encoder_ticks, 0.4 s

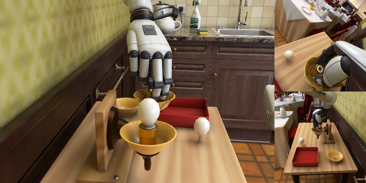R joints -29 33 77 12 90 -132, 521 408 159, 2 1 -100, -54 84 0, 30, tips 22 40 176, 34 91 178, 8 91 178, -14 61 79, -31 59 72. Torso joints 456. Camera 332 1119 413, 30 -90 -33, -95 -32 1
1717,2420,2925,2181,3070,545,30,22,40,176,34,91,178,8,91,178,-14,61,79,-31,59,72,456

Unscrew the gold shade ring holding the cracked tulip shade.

1691,2546,2718,1972,3373,250,15,21,61,170,32,80,175,8,80,174,-14,62,79,-31,59,72,457
